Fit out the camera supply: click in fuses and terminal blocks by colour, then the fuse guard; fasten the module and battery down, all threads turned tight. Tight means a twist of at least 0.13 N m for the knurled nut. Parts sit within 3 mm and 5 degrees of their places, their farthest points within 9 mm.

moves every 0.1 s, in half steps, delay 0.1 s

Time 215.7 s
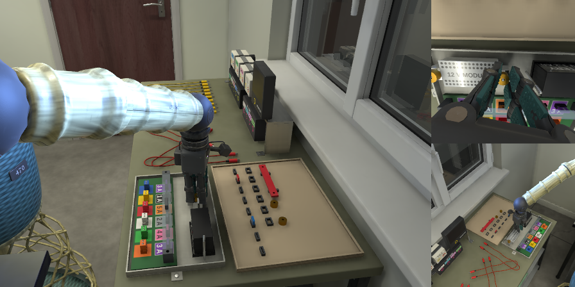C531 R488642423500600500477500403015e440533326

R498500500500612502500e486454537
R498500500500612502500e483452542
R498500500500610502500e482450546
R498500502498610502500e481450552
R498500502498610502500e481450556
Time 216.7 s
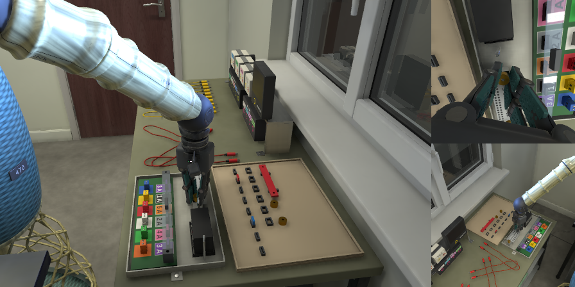C531 R488642423499600500404499529015e432511346

hold
R500500502500500500510
hold
hold
R498498500
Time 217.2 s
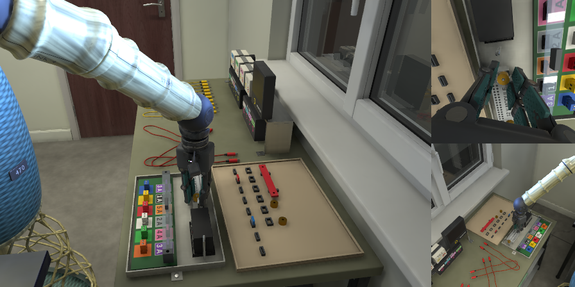C531 R488642423499600500404499529026e432511346

R498498500500476500500e507516481
R500500500500432500500
R502502498500400500500e521550446
R500500498500392500500e522556443
R500500500500390500500e521556448
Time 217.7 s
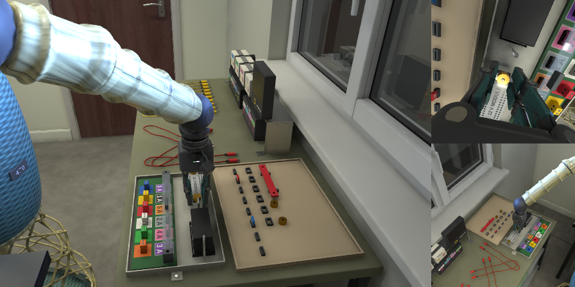C531 R488642423499600500403499475026e435518339

R500500502500390500500
R500500500500390500500e515552461
R498500500500390500500
R500502498500390500500e514550467
R500500502500392500500
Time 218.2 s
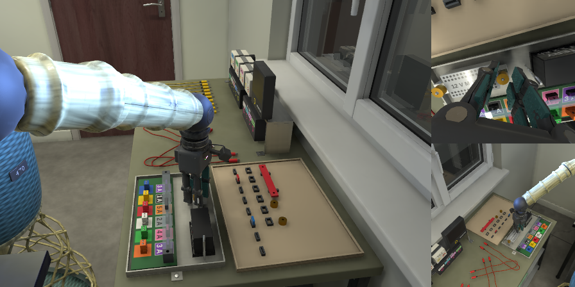C531 R488642423499600500472500404026e439531327

R500500502500394500500e514544473
R500500500500394500500
R500502498500394500500e510542478
R498500500500394500500
R498500502500396500500e507536483
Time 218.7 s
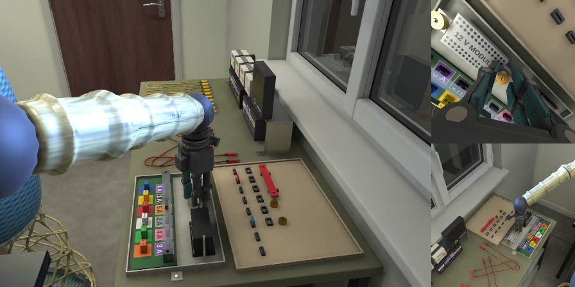C531 R488642423499600500566501424026e443543320

R500500500500396500500e507538483
R500502500500394500500
R500500500500394500500e505530485
R500498502500394500500e508536486
R500500500500394500500
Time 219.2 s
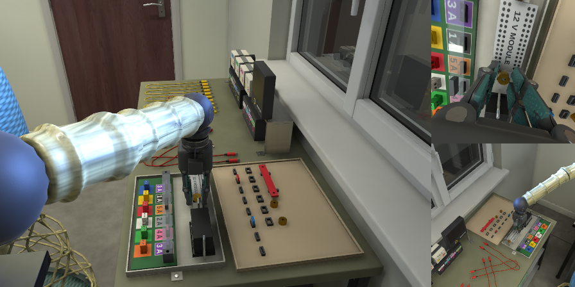C531 R488642423499600500599501513026e444552316

R500502500500394500500e505526491
R500500502502396500500e506534491
R500500502502396500500
R500500500500394500500e505526495
R498500502500394500500
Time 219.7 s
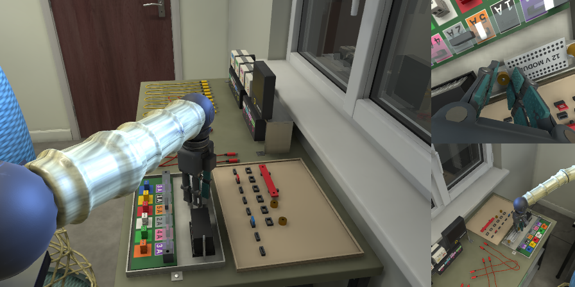C531 R488642423499600500544500590026e446560314

R500500502500394500500e505526495
R500498500500394500500
R500500500500396500500e503522495
R500500502502396500500e503526493
R500502502502418500500
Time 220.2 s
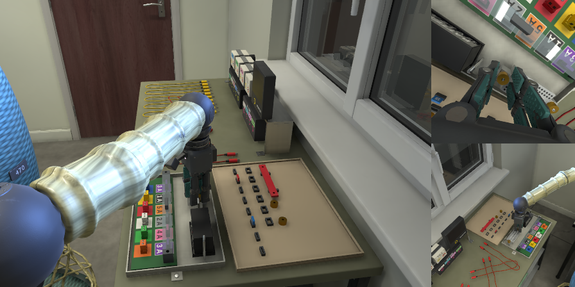C531 R488642423499600500449500586026e447566313

R500500500500460500500
hold
hold
R500500500500502500474
hold
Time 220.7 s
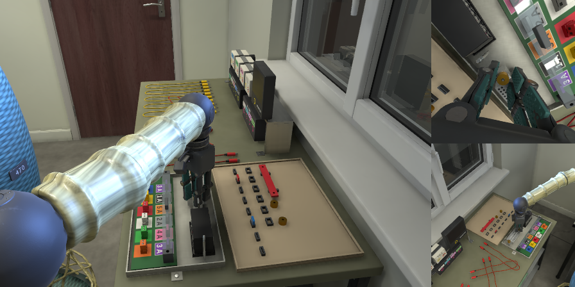C531 R488642423499600500427499569026e447568312

hold
hold
R500498502500522500500e500502500
R500498500500564500500
R500498500500594500500e496482503
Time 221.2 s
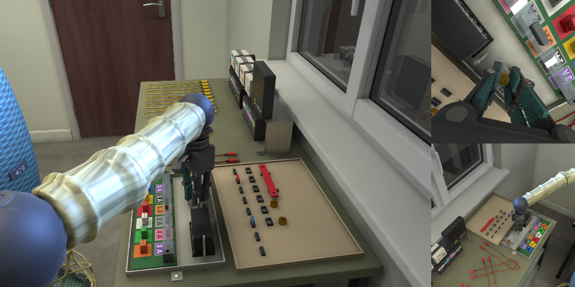C531 R488642423499600500437499578016e447568312

R500498500500604500500e496480503
R500498500500606500500e497478505
R500498500498606500500e497476507
R500498500498606500500e497476507
R500498500498606500500
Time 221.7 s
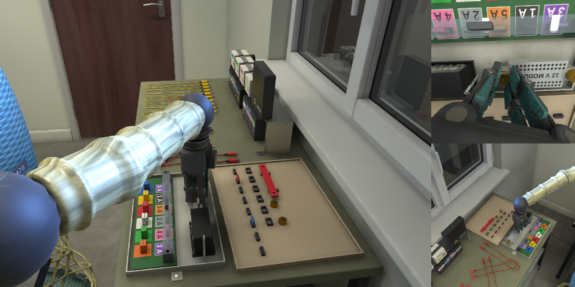C531 R488642423499600500529500596016e446562313

R498498500498606500500e495472509
R498498500498606500500
R498498498498606502500e495474509
R498498498498606502500e495474507
R498498498498606502500e496472511
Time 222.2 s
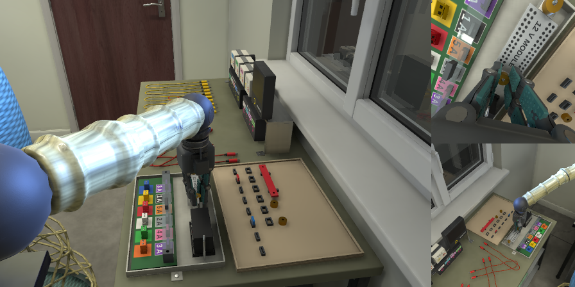C531 R488642423499600500596501528016e445555315

R498498500498606502500e496472513
R498498500498604502500
R498498500498604502500e492464514
R498498500498606502500e492466514
R498498500498606502500e493466517
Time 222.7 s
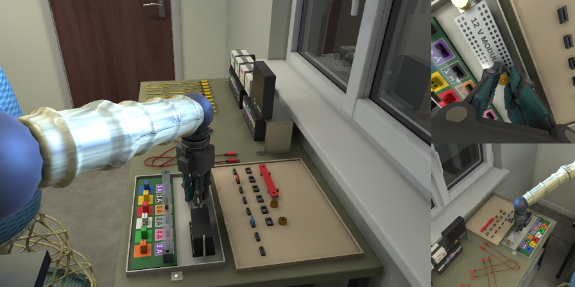C531 R488642423500600500576500435016e443547318

R498498500500606502500
R498498500500606502500e491462520
R498498500500606502500
R498498500500608502500e490462524
R498498500500610502500
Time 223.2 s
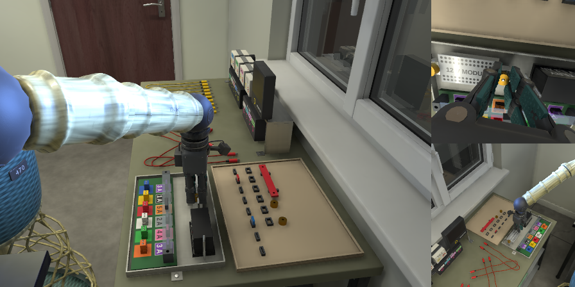C531 R488642423500600500487500401016e441536324

R498498500500610502500e487458531
R498498500500610502500
R498500500500610502500e484454537
R498500500500610502500e485454541
R498500500500610500500e482450548
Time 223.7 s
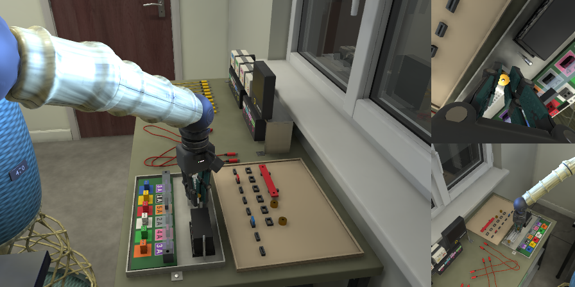C531 R488642423499600500408499460016e437524333

R498500502498610500500e481448554
R498500502498584500500
R500498502500542500500
hold
hold
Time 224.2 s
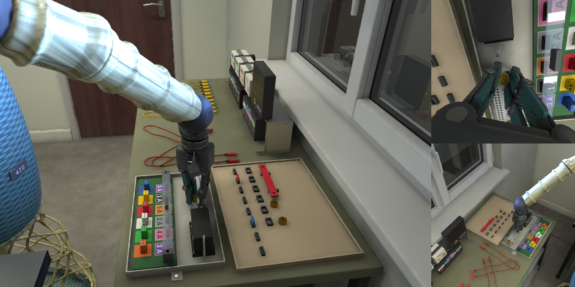C531 R488642423500600500404500529016e433513344

R500498500500498500510
R500498500500498500509
hold
hold
R498500502500492502500
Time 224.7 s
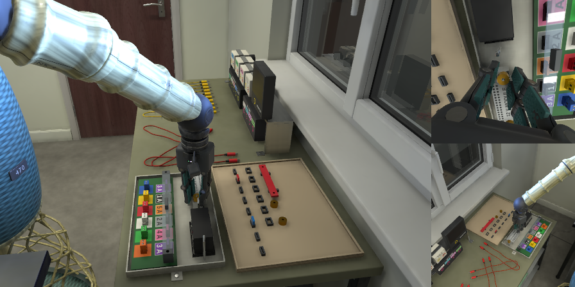C531 R488642423500600500404500528025e433513344

R498500502500456500500e512526474
R500502500500414500500
R500502498500394500500e521554448
R500500500500390500500
R500500500500390500500e518554454
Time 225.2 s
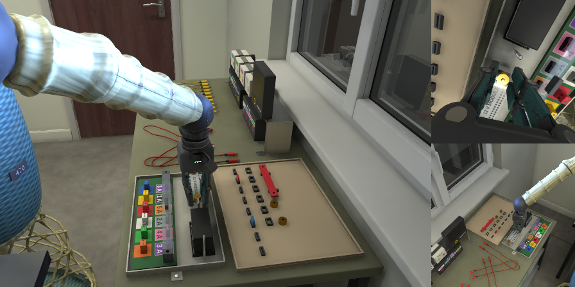C531 R488642423499600500406499466025e436521336

R500500500500390500500e519554456
R500502500500388500500e516550463
R500500500500390500500e513546469
R498500502500392500500e513548471
R500500500500394500500
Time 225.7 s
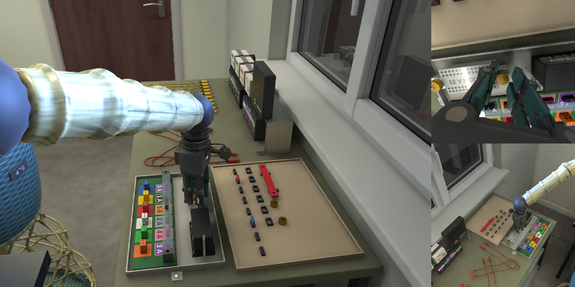C531 R488642423499600500482500402025e440534325

R500500500500394500500e510538478
R500500500500394500500
R500500500502394500500e509540480
R500500502502394500500e509542480
R500500500500394500500
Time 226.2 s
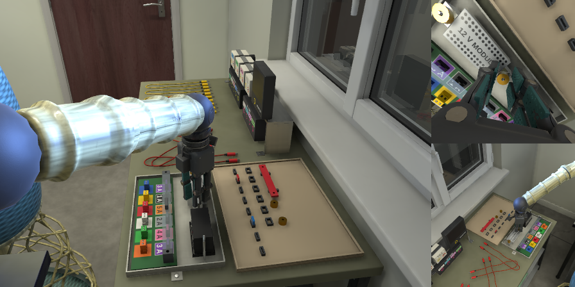C531 R488642423499600500573501431025e443545319

R500500500500396500500e508534488
R498500500500394500500
R500502500500394500500e506532489
R500500502500394500500
R500500502502394500500e504528489
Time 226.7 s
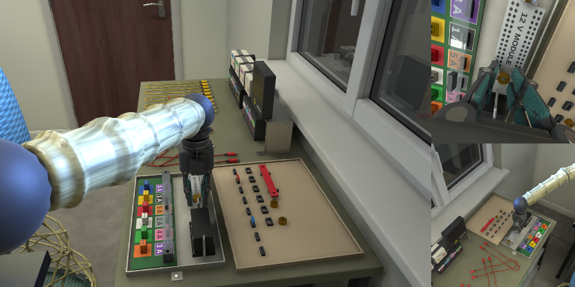C531 R488642423498600500597502523025e445554316

R500498500502394500500e504530489
R500502500500396500500e506532491
R500500502500396498500
R500500502502394500500e503522493
R498498500500394500500e502526489
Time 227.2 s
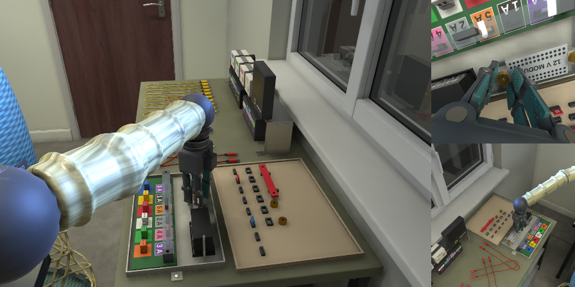C531 R488642423499600500534501594025e446561314

R500500500500394500500e505530493
R500502502500394500500
R500500502500396500500e503520495
R498500502502404500500
R500500500502438500500
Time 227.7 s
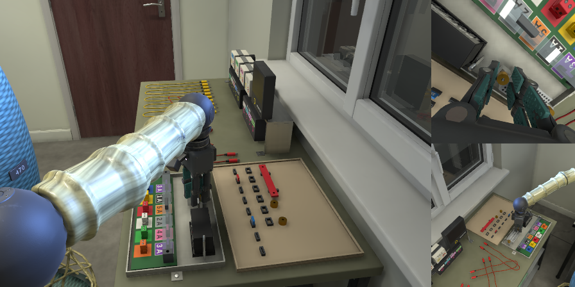C531 R488642423499600500441500581025e447567312

hold
hold
R500500502500500500475
hold
hold
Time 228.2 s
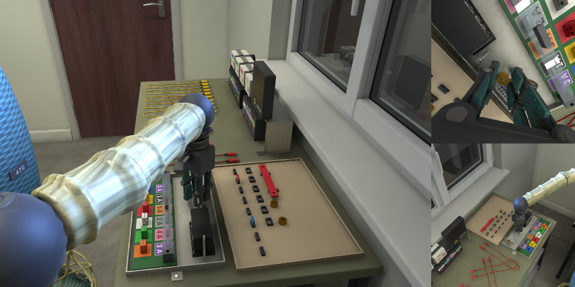C531 R488642423499600500427499569019e447568312

hold
R498500500500508500500e500504498
R498500500500544500500e500500502
R498500500498582500500
R498500500498602500500e496478503
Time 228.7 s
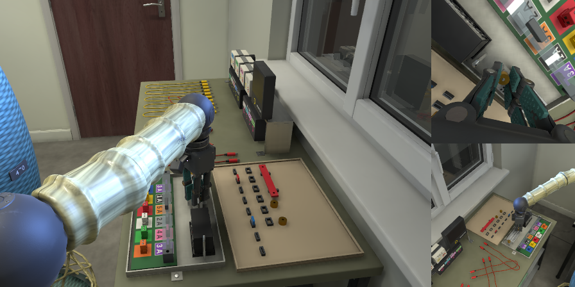C531 R488642423499600500444499583016e447568312

R498500500498606500500e496480503
R498500500500606502500e497480505
R498500500500606502500e497478505
R498500500498606500500e497476507
R498500500498604500500
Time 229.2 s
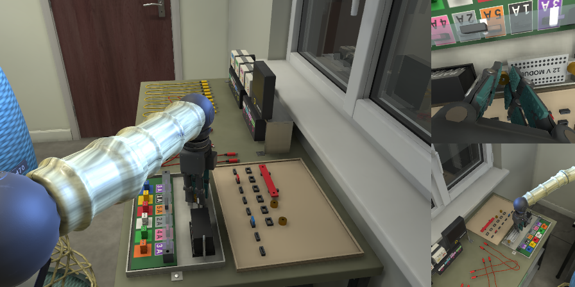C531 R488642423499600500538500592016e446562313

R498500500498606502500e495474507
R498500500500606502500e497480509
R498500500500606502500e495476507
R498500500500606502500e495472509
R498500500498606502500e496472511
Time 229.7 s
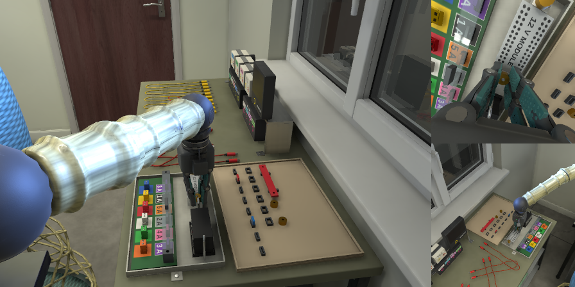C531 R488642423499600500598501519016e445555315

R498500500498606502500e494468513
R498500500498606502500e494470513
R498500500500604500500e494470513
R500500500500606500500
R500500500500606502500e491462518
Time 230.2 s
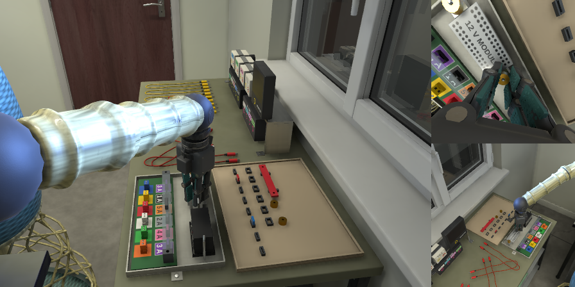C531 R488642423499600500570501428016e443547318

R500500500498606502500e493468517
R500500500498604502500e491466520
R500500500498606500500e489460520
R500500500498606500500
R500500500498606500500e489456528
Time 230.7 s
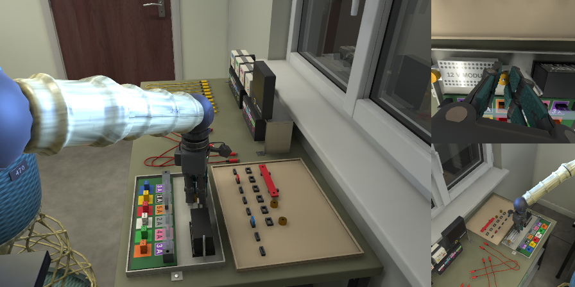C531 R488642423499600501478500403016e441537323

R500500500498608500500
R500500500498610500500e486454535
R500500500498610502500
R500500500500610502500e483450544
R500500500498610500500e482448548
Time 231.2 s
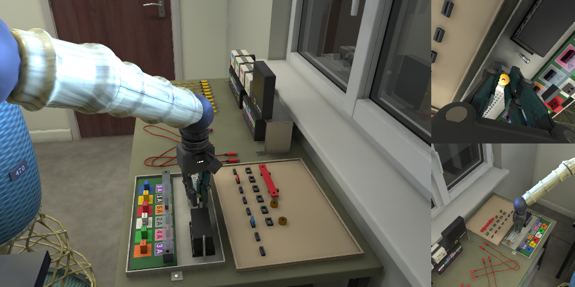C531 R488642423499600501405499468016e437524332

R500500500498604500500
R500500500498568500500e488468537
R498500500498526500500
hold
hold
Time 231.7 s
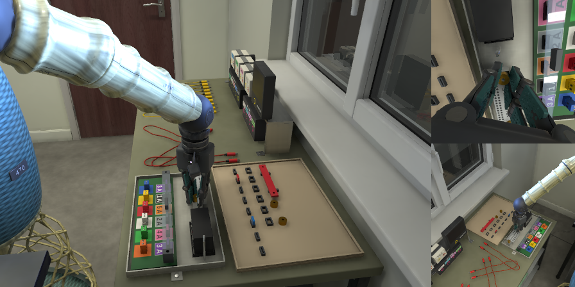C531 R488642423499600500404499529016e434515342

R500500500500498500510
R500500500500498500509
hold
hold
R498500502500498500500
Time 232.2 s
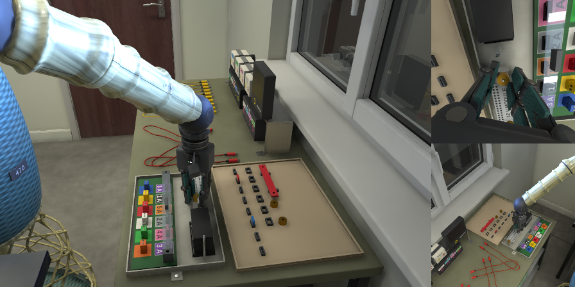C531 R488643423499600500404499528025e434515342

R498500502500478500500e495488515
R500500500500454500500
R500500500500428500500
R502500498500408500500e517540456
R500500498500398500500e520548452
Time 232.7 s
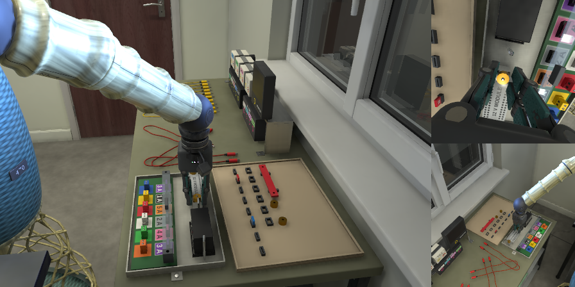C531 R488643423499600500401499487025e434516341

R498500500500396500500e518550454
R500500502500396500500e517550458
R500500500500396500500e516550463
R500500500500398500500
R500500500500398500500e513544469
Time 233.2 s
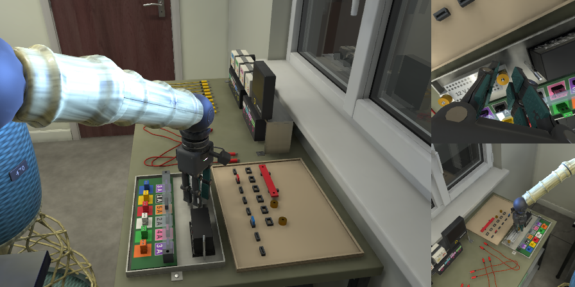C531 R488642423499600500455499411025e439529329

R500500502500396500500
R500502500500396500500e514546473
R500500500500396500500
R500500500502396500500e508538476
R498500500502396500500e508540478
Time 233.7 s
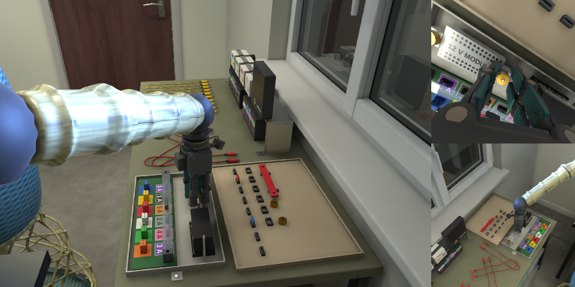C531 R488642423499600500548500412025e442540322

R498502500500398500500
R500500500500414500500e506528489
R500500502500434500500
R500500500500464500500
R500500500500488500500
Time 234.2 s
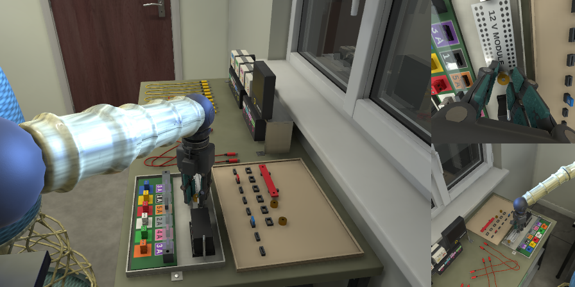C531 R488642423499600500596501471025e444549318

R500500500500498500500
R500500500500500500475
hold
hold
hold
